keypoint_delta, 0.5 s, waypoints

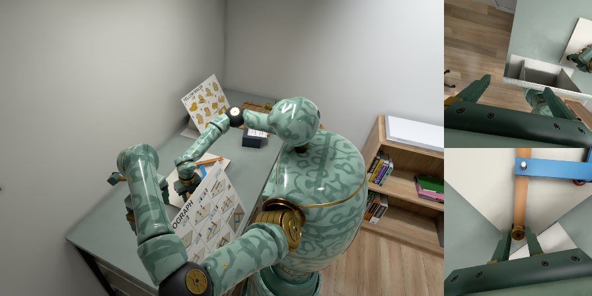R -141 878 724, 0 100 0, 81 0 59, 30. L -192 592 424, 0 100 0, 43 0 90, 110. Base. Camera 937, 0 63 78, 100 -1 0

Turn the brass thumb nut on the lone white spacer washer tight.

R500500500546500481453501521 L500500500 B500500500
